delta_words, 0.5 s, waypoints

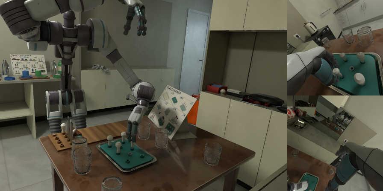R -47 -48 928, 0 100 0, 53 0 -85, 119, tips 21 -14 152, 30 130 154, 6 130 155. L -22 483 1005, -2 100 -3, 21 4 98, 20, tips 21 -38 153, 34 -79 154, 9 -78 154. Base. Camera 572, 2 24 97, 100 -7 0

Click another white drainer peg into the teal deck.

R right 0t500500500 L down 10 close 15t503481494i498511497m500508497 B500500500
